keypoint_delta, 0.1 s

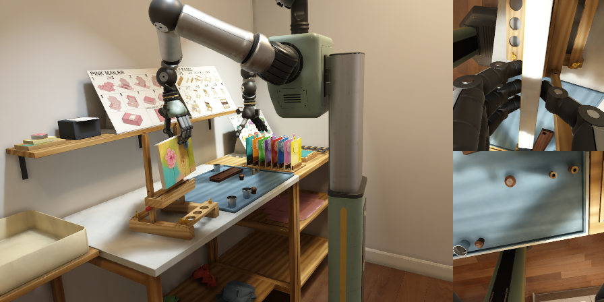R 106 321 1818, 0 100 -1, 68 1 73, 126, tips 0 -101 126, 23 101 130, 0 101 130, -23 101 130. L -190 239 1340, 12 99 -4, -91 12 40, 12, tips 0 18 144, 23 -12 147, 0 -12 147, -23 -12 146. Base. Camera 560, -1 21 98, 100 6 0

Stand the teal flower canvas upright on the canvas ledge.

R500500500503500503497500497t500500500i500500500m500500500r500500500 L486513506508498494485501504t500482493i500512495m500512495r500511496 B500500500
